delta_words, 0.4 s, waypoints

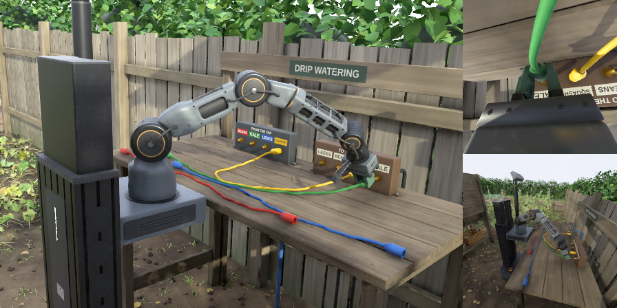R 448 427 1364, 41 84 36, -66 0 75, 24. Base. Camera 484, 1 25 97, 100 -4 0

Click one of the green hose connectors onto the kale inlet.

R right 24 up 3 away 19 tipaway 0 close 23 B500500500
